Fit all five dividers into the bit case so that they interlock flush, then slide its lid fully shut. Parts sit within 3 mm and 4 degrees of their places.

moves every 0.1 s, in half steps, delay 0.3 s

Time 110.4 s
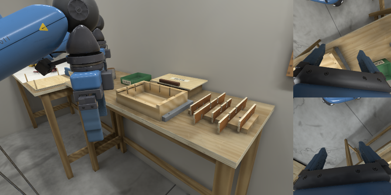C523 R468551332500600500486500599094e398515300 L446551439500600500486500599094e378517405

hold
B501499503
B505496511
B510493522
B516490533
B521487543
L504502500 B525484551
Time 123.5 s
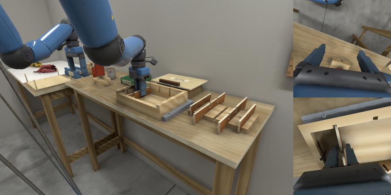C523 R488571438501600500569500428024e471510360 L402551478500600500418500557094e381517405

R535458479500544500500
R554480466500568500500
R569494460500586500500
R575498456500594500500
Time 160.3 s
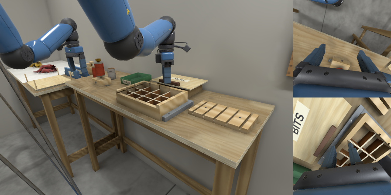C523 R520558436500600500485500401036e484505364 L402551478500600500418500557094e381517405

R509500531500558500500
R506502519501534498500
R503502508501514498500
R500500500500504500500
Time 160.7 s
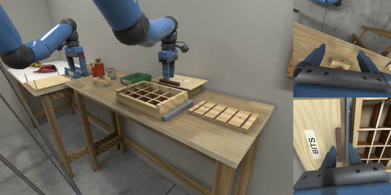C523 R523558445499600500433499426036e488497373 L402551478500600500418500557094e381517405

R500498500
hold
hold
R500510500
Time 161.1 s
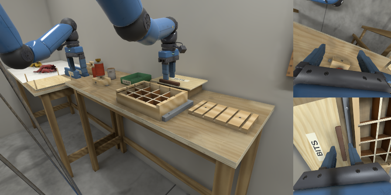C523 R523559446500600500428500431036e489496374 L402551478500600500418500557094e381517405

R500520500
R500526500
R500526500
R498518499
R498508499500500500464
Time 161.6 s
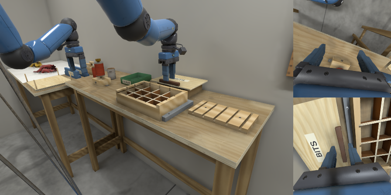C523 R523562446500600500428500431036e489496375 L402551478500600500418500557094e381517405

R500504500
hold
hold
hold
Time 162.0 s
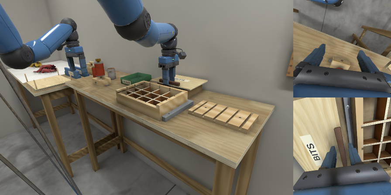C523 R523565446500600500428500431034e489496375 L402551478500600500418500557094e381517405

hold
R498498499
R499488497
R495478496
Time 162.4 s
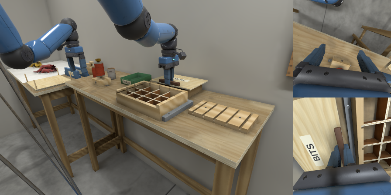C523 R523565446500600500428500431014e489496375 L402551478500600500418500557094e381517405

R484472483
R465472467
R441482442
R425492425
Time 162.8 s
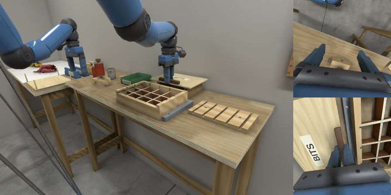C523 R521562445500600500428500431014e487498373 L402551478500600500418500557094e381517405

R415498418500500500500
R413500415
R411502414
R411502414
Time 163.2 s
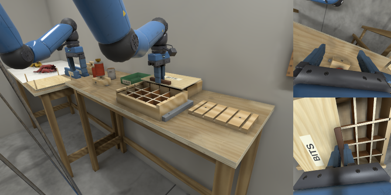C523 R504559428500600500428501431014e477511356 L402551478500600500418500557094e381517405

R413500415
R413500415
R411500414
R410500416
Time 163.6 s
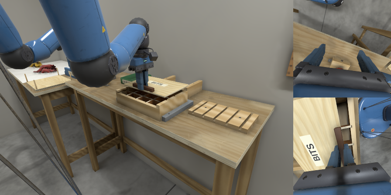C523 R487559411500600500428501431014e467519336 L402551478500600500418500557094e381517405

R412502417
R415502418
R425502425
R437502438
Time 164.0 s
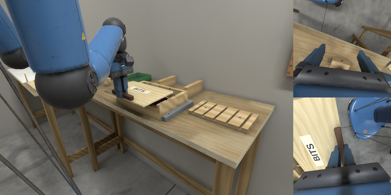C523 R467559393501600500428501431014e462520315 L402551478500600500418500557094e381517405

R457510461
R477520480
R490528493
R498528499
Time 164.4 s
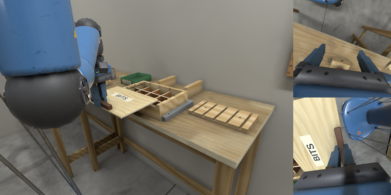C523 R454560379500600500428500431014e464519302 L402551478500600500418500557094e381517405

R500520500
R500510500
R500504500
hold
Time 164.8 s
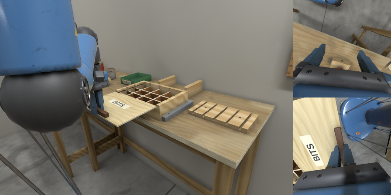C523 R453566378500600500428500431014e465518300 L402551478500600500418500557094e381517405

R500498500501500498500
hold
hold
R503498504
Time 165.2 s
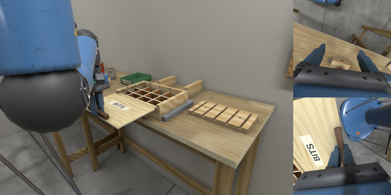C523 R453566378500600500428500431014e465518300 L402551478500600500418500557094e381517405

R505498507
R506498510
R510500512
R512500512
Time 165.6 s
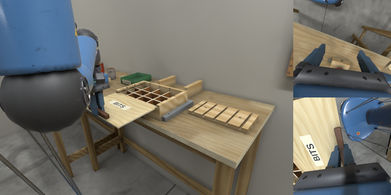C523 R453566379500600500428500431014e465519301 L402551478500600500418500557094e381517405

R513498511
R510498507
hold
R500498500
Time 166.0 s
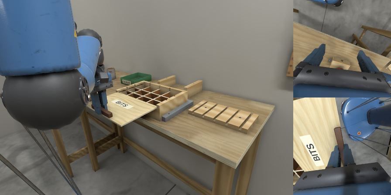C523 R456566382500600500428500431014e464519303 L402551478500600500418500557094e381517405

hold
R500498500
R507498508
R518498518
R532498531
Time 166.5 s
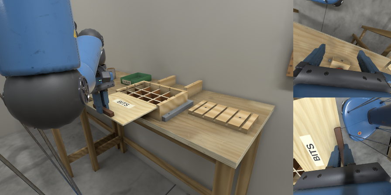C523 R456566382500600500428500431014e464519303 L402551478500600500418500557094e381517405

R543500543
R551498550
R555498551
R553498551
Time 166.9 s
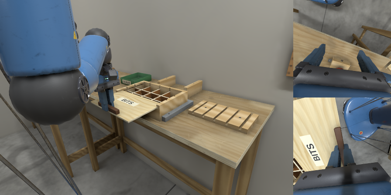C523 R464566390500600500428500431014e462520310 L402551478500600500418500557094e381517405

R553498551
R550498549
R545498544
R538498536
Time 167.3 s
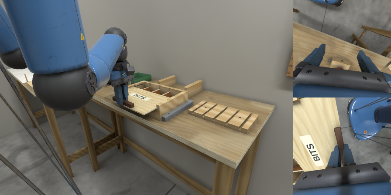C523 R475566400500600500428500431014e463520322 L402551478500600500418500557094e381517405

R529498527
R518498518
R509498509
hold
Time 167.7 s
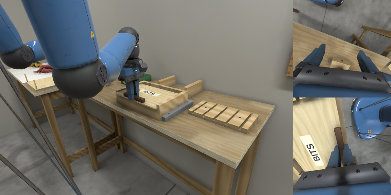C523 R483566408500600500428500431014e465519331 L402551478500600500418500557094e381517405

R503498504
hold
hold
R503500504501500498522
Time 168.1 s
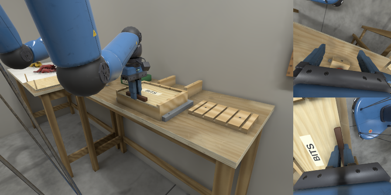C523 R484566409500600500428500431014e466519333 L402551478500600500418500557094e381517405

hold
hold
R502500501500500500500
hold
hold
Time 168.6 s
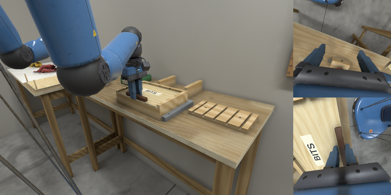C523 R485566410501600500428500431035e466519333 L402551478500600500418500557094e381517405

R497492496
R495480496
R494464495503500499500
R493448496508500497500
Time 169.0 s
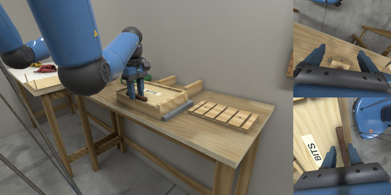C523 R485566410500600500428500431036e466519333 L402551478500600500418500557094e381517405

R486438488515500496500
R475436479525500494500
R467446473528500494500
R464462469522500495500
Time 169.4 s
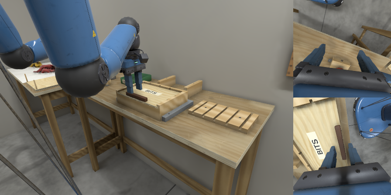C523 R482555408502600506428506431036e465520329 L402551478500600500418500557094e381517405

R474478476515500496500
R489492490507500499500
hold
hold
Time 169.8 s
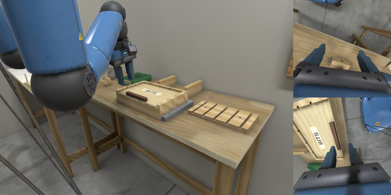C523 R476546402507597523429521433036e462520316 L402551478500600500418500557094e381517405

hold
hold
hold
hold
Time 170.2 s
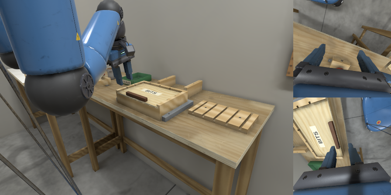C523 R476546402506597524429521433036e462520315 L402551478500600500418500557094e381517405

hold
hold
hold
hold
hold
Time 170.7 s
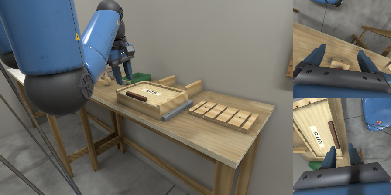C523 R475546402506597524429521433036e462520315 L402551478500600500418500557094e381517405

hold
hold
hold
hold
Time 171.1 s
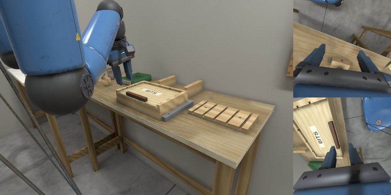C523 R475546402506597524429521433036e462520315 L402551478500600500418500557094e381517405

hold
hold
hold
hold
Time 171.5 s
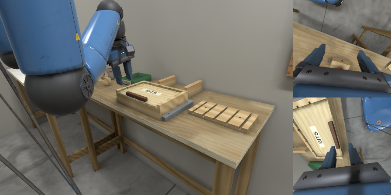C523 R475546402506597524429521433036e462520315 L402551478500600500418500557094e381517405

done
